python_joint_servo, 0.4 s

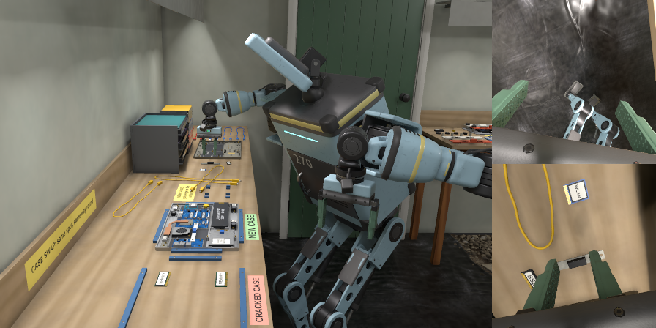R joints 108 129 -91 103 95 -78 -82, 153 -689 65, 1 0 -100, 83 -55 1, 38. L joints 137 90 -92 135 -80 100 -106, 333 389 153, 0 0 -100, 47 -88 0, 110. Torso joints 363. Base. Camera 1046 1083 591, -50 -82 -28, -85 52 1
right.servo_j([1.883, 2.243, -1.580, 1.804, 1.666, -1.361, -1.434])
right.gripper.move(0.038)
left.servo_j([2.390, 1.565, -1.612, 2.351, -1.393, 1.749, -1.853])
left.gripper.move(0.110)
torso.move(0.363)
base.move(0.000, 0.000, 0.000)

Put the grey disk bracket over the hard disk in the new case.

right.servo_j([1.892, 2.230, -1.654, 1.715, 1.660, -1.304, -1.575])
